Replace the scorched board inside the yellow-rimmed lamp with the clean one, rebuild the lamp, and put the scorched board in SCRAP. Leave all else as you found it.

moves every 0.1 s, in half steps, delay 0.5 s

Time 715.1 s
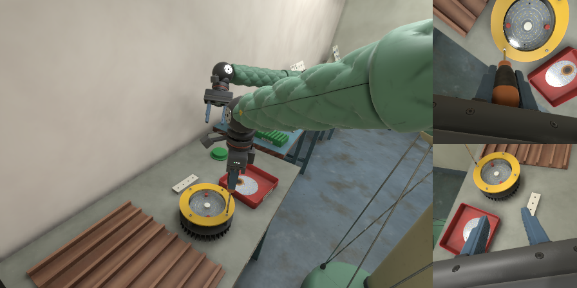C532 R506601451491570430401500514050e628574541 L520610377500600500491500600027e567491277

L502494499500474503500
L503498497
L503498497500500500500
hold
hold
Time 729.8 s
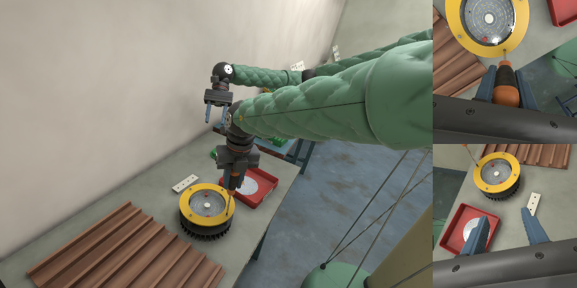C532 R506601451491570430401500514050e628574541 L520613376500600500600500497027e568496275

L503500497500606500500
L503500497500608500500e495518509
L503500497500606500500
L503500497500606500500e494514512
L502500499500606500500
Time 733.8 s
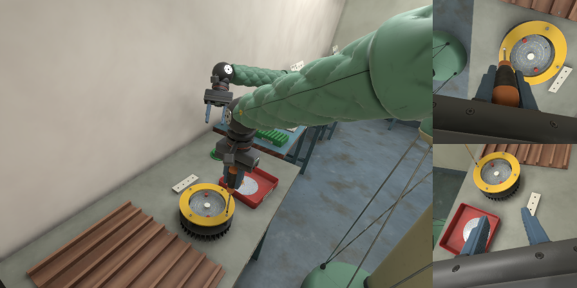C532 R506601451491570430401500513050e628574541 L520611376500600500417500556027e567488279

L503502497500536500500
L503500497500566500500e495522507
L503500497500592500500
L503500497500604500500e495526504
L503500497500608500500e495522507
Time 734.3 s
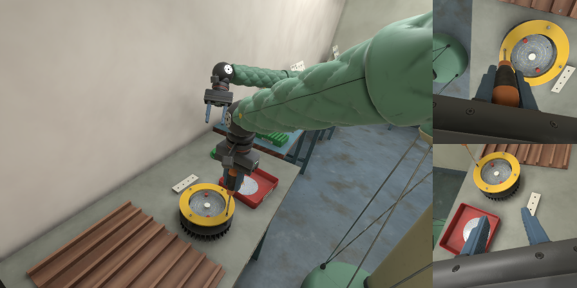C532 R506601451491570430401500514050e628574541 L520613376500600500422500562027e567489279

L503500497500610500500
L503500497500610500500e495526507
L503500497500608500500
L503500497500608500500e495524507
L502500496502610499500e495518509
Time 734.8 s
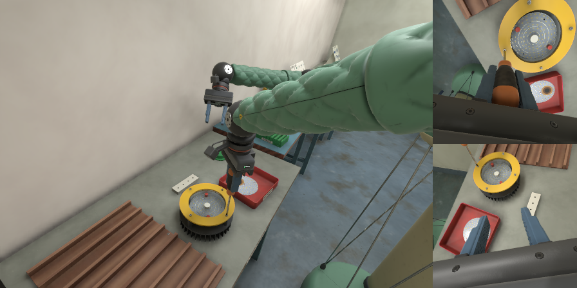C532 R506601451491570430401500514050e628574541 L520613376500600500487500599027e567491278

L500500497502608499500
L503500497500606500500
L503500497500608500500e495520509
L503500497500608500500
L503500497500608500500e495518509
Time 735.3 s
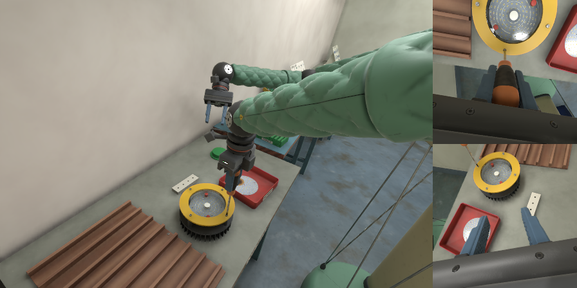C532 R506601451491570430401500514050e628574541 L520613376500600500576500565027e567493276

L503500497500608500500
L503500497500602500500e495518509
L503500497500568500500
hold
hold
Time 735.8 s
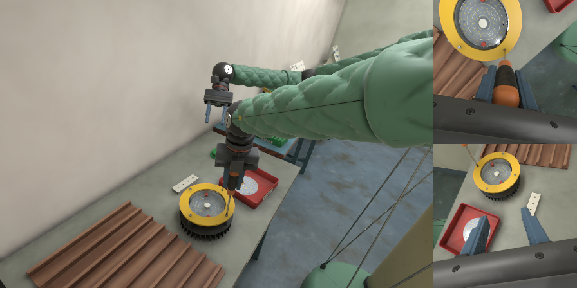C532 R506601451491570430401500514050e628574541 L520613376500600500597500475027e568495276

hold
L503498497500494500500
L503492497500488500500
L503476497500488500500
L497462497500492500500
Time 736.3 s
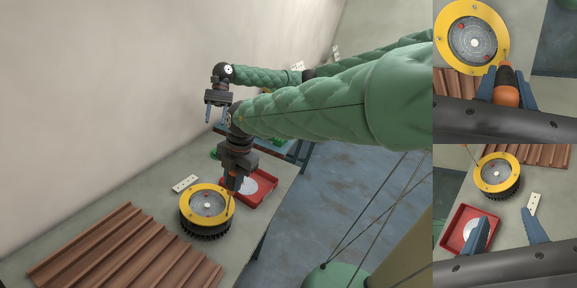C532 R506601451491570430401500514050e628574541 L520613376500600500574500433027e568496275

L465468495500482500500e492502519
L434488492500468500500e485514535
L413498491500460500500e481526544
L410500491500460500500e483530542
L412500489501460502500e481532546
L418496491500456503500
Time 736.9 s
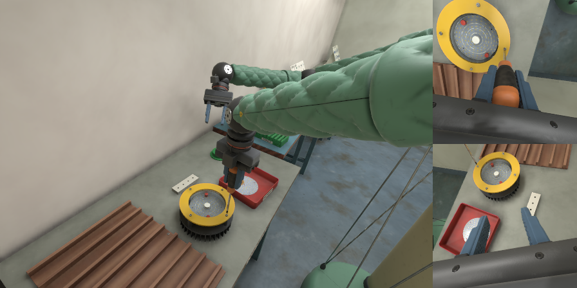C532 R506601451491570430401500514050e628574541 L519608376500600500579500439027e568494275

L451496493500436503500
L485498497498414501500e491512530
L503498497500402500500e491504528
L503496497500400500500
L502498496500398500500e492506525
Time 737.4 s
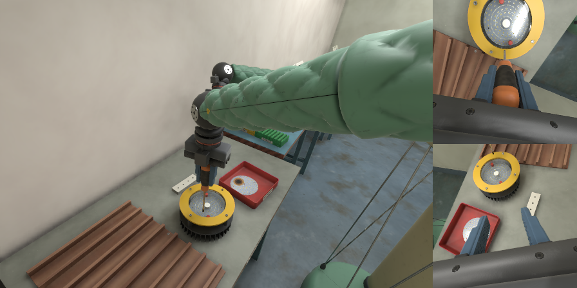C532 R506601451491570430401501514050e628574541 L496609374501600500595499470027e565497283

L502500499500400500500
L502498499500398500500e491502528
L503500497500398500500
L502498499500400503500e493500526
L503500497498400501500e495516517
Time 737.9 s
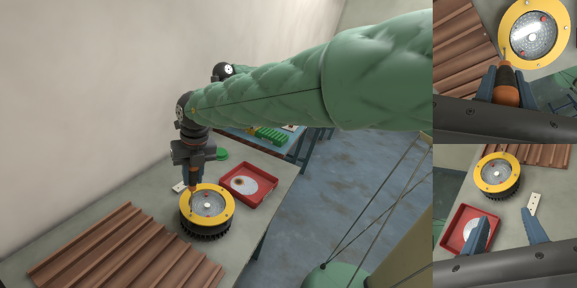C532 R507601451491570430401500514050e628574541 L492609374501600500588500548027e564495285

L503496497500400500500e495530509
L502498496500396500500
L502500496500396500500
L503500497501404502500e492506525
L503498497501440502500
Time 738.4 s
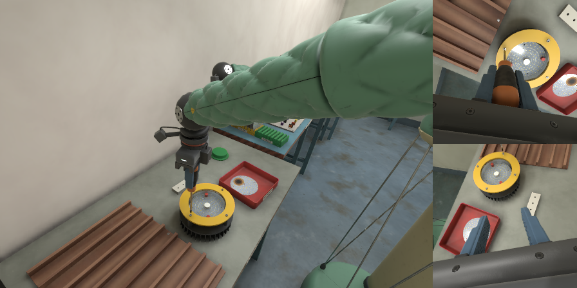C532 R506601451491570430401500514050e628574541 L492610374500600500515500599027e564492288

L503494500500476500500
hold
hold
L500502497
L500506497
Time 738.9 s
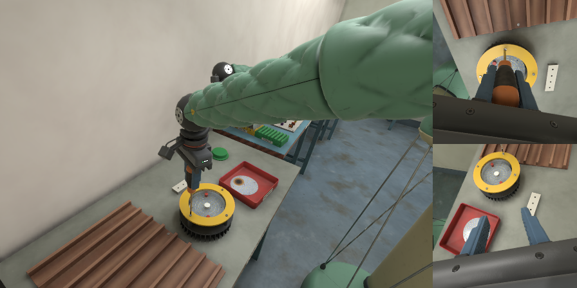C532 R506601451491570430401500514050e628574541 L492610374500600500433500575027e564491288

L502508499501504502500
L503506497501510502500
L503504497500522500500
L503500497500536500500
L503502497500564500500e494530512
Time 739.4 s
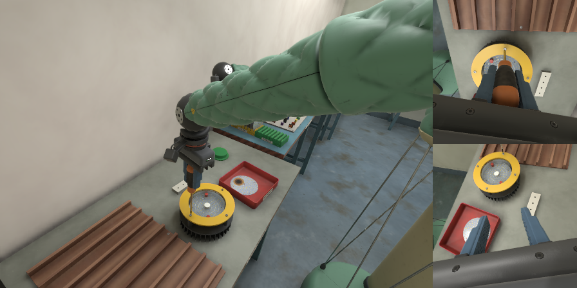C532 R506601451491570430401500514050e628574541 L491611374500600500430500572027e563493288

L503502497500590500500
L503502497500604500500e495534509
L503502497500608500500
L503502497500608500500e495534509
L503502497502606499500
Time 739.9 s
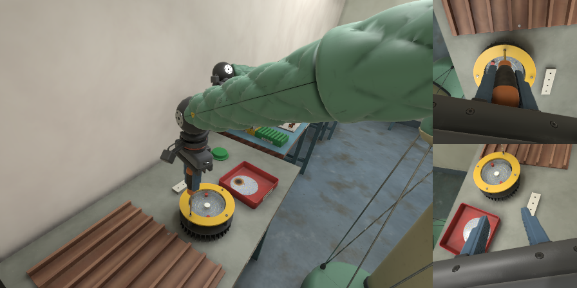C532 R506601451491570430401500514050e628574541 L491612374500600500447500585027e564495288

L504502499502610499500e496534508
L504502499500610500500
L504502499500606500500e496530511
L503502497502606499500
L503502497502608499500e496528511
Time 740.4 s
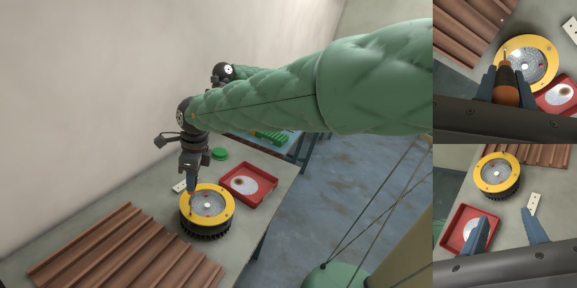C532 R506601451491570430401500514050e628574541 L491612374500600500535500594027e564499285

L503502497502608499500
L504502499500608500500e496530511
L504502499500610500500e496530511
L503502497502610499500
L503502497502606499500e498526510
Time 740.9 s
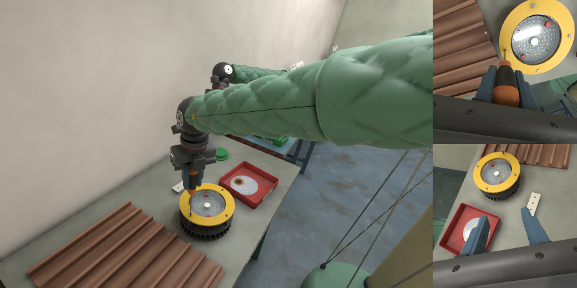C532 R506601451491570430401500514050e628574541 L491612374500600500597500524027e564502284

L503502497502606499500
L504502499500606500500e496526514
L503502497500608500500e496526514
L503502497502608499500e496526514
L503502497502608499500
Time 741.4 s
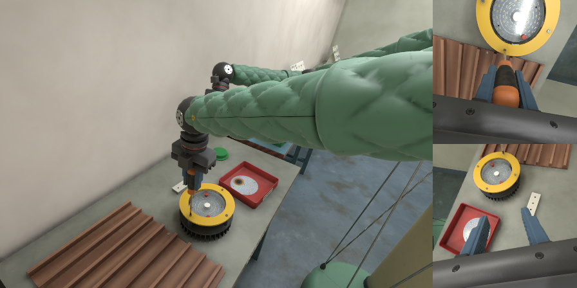C532 R506601451491570430401500514050e628574541 L491612374500600500574500432027e565505282

L503500497500602500500e497520513
L503492497502560499500
L503484497502510499500
L503482497500456500500e496504514
L503488497498416501500e495504517
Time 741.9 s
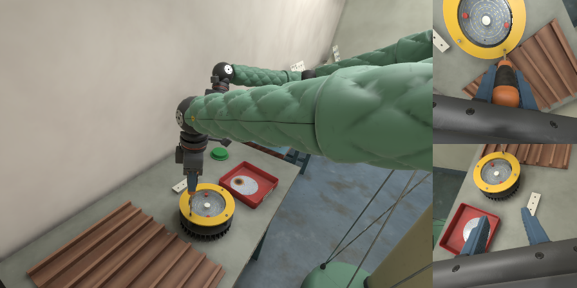C532 R506601451491570430401500514050e628574541 L491612374500600499487499401027e565507282

L504494499500394500500e492502522
L504496499500390500500
L503496497500392500500e491510520
L503498497500390500500e495510519
L500496497500390500500e492504525
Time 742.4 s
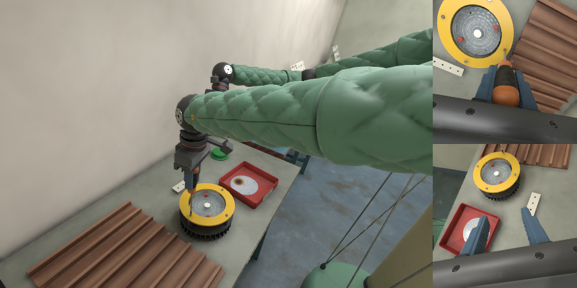C532 R506601451491570430401500514050e628575541 L491610374500600500473500404027e565506281

L503498497500392500500
L502496499498390501500e493504523
L503496497498390501500
L502494499500392500500e492504525
L503496497500390500500
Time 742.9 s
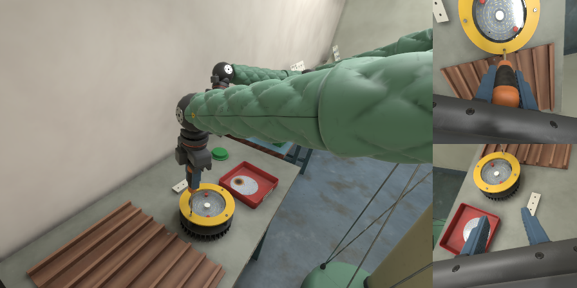C532 R506601451491570430401500514050e628574541 L492610374500600500565500424027e565503282

L502496499500390500500e493504523
L503498497500390500500e493504523
L502496499500390500500
L502496499500392500500e493502523
L503498497500392500500
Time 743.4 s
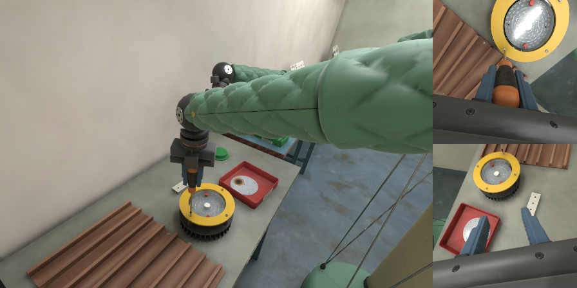C532 R506601451491570430401500514050e628574541 L492610374500600500600500502027e565501283

L502494496501390502500e492498525
L503496497500390500500
L502494499500392500500e493500526
L503498497500390500500
L502496499498390501500e493498529
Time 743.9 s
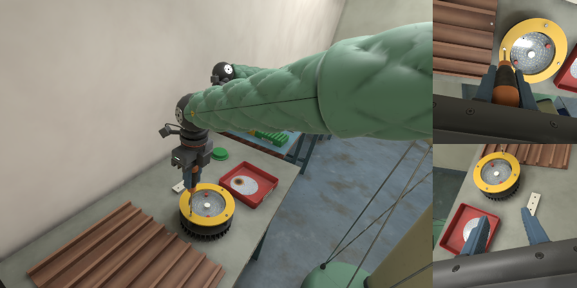C532 R506601451491570430401500514050e628574541 L492611374501600500553500585027e564498285

L503496497500392500500e493496529
L502494499500398500500
L502496496500436500500
hold
hold
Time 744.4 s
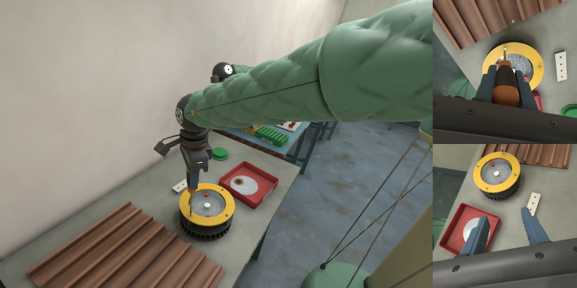C532 R506601451491570430401500513050e628574541 L492610374500600500449500586027e564493288

L503498497500500500500
hold
L503498497
L503506497500504500500
L503514497500508500500e493546508
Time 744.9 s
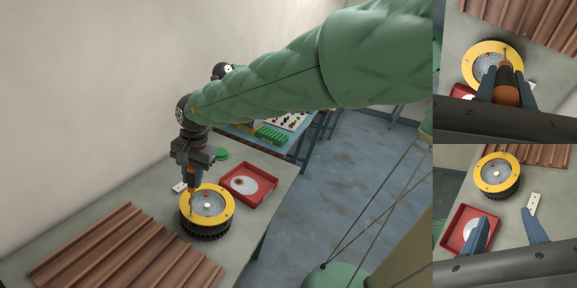C532 R506601451491570430401500514050e628574541 L491610374500600500410500544027e563490289

L503510497501520502500e494554499
L502502496500536500500e496548501
L502502496500564500500
L503502497500590500500e497538505
L503502497500604500500e495536509
L503502497500606500500e496532508
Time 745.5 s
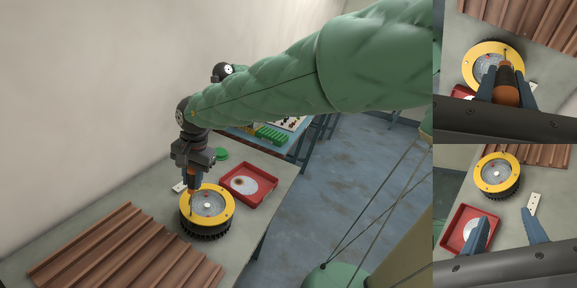C532 R506601451491570430401500514050e628574541 L491612374500600500412500547027e563494288

L502502496500608500500
L502502496500606500500e494530512
L502502496500608500500
L503502497500606500500e496530511
L503502497500608500500
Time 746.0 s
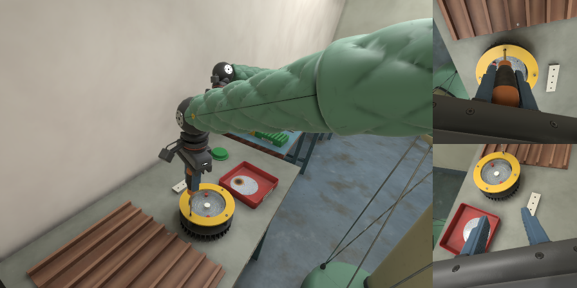C532 R506601451491570430401500514050e628574541 L492612374500600500464500593027e564499285

L503502497500610500500e494528515
L503502497500608500500
L503502497500608500500e494528515
L503502497500606500500
L503502497500608500500e496524514
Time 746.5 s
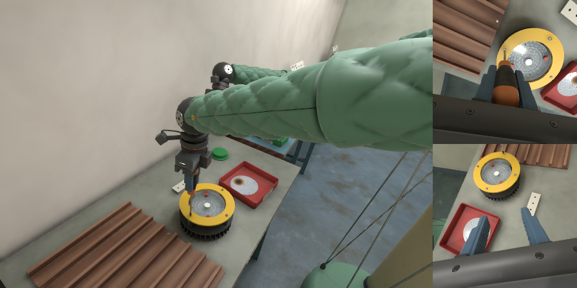C532 R506601451491570430401500514050e628574541 L492612374500600500554500584027e564502283

L503502497500608500500
L503502497500608500500e496524514
L503502497502608499500
L503502497502606499500e496524514
L503502497500606500500
